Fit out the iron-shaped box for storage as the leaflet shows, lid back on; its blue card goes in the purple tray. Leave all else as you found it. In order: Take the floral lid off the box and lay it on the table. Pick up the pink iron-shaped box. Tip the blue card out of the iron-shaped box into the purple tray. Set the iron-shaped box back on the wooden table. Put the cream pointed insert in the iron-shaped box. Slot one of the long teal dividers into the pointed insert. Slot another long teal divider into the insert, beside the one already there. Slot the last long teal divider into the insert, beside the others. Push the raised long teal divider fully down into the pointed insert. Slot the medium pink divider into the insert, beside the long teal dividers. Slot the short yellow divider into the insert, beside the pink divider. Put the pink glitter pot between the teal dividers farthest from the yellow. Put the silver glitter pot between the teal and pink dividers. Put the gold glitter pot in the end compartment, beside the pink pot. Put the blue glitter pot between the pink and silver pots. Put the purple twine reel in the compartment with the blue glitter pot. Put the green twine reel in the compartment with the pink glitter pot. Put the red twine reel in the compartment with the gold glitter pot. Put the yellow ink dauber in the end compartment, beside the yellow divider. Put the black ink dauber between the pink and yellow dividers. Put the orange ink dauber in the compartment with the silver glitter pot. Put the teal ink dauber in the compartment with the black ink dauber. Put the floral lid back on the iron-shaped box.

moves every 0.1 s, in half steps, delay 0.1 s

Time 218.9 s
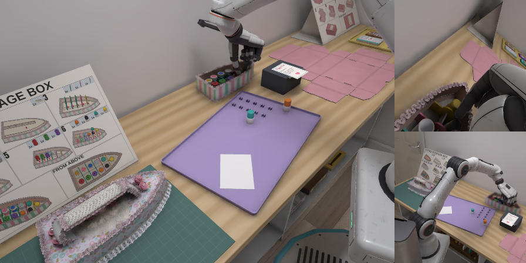C539 R538628501503600503570496571008t518549676i522593678m509564589r485561580l469560572e575524397

Rt502493500i499499500m500497511r500498505l501498505
Rm499499509r500498509l501498507
Rt501498500m499500507r500499505l500500504
Rm500500503r500501505l500500502
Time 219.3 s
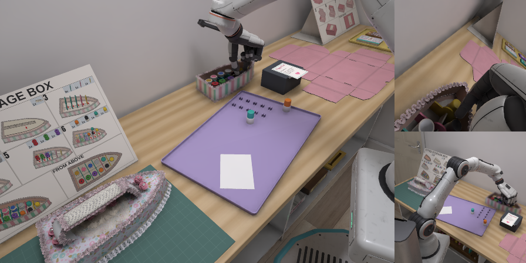C539 R538628501503600503570496571014t520541676i522593678m509561600r486559586l469557579e575524397

Rm500501503r500500503l501500502
hold
R501494498r500499502
R501474498r500499502l500499502
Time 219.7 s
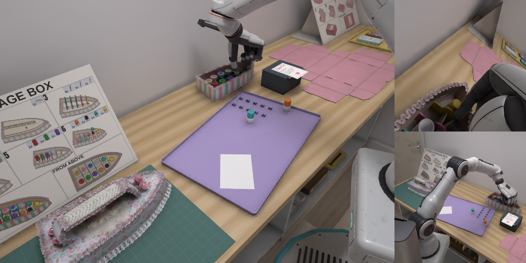C539 R538628501503600503570496571015t521541676i521593678m509562605r486558592l469557582e575524397

R501454498
R501464498l501499501
hold
hold
